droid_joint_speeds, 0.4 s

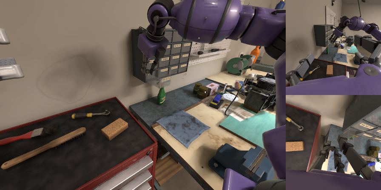R joints 138 97 -96 103 -92 78 33, 636 -376 262, 50 -14 -86, 1 -99 16, 18. L joints 72 28 19 120 -89 86 7, 524 30 380, 23 -97 -7, -93 -24 26, 128. Torso joints 446. Camera 171 -50 440, 72 -48 -50, -55 -84 0

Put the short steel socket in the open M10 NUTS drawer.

[-0.16, 0.08, 0.02, -0.52, 0.03, -0.09, -0.42, 0.92, 0.00, 0.00, 0.00, 0.00, 0.00, 0.00, 0.00, 0.00, 0.000]
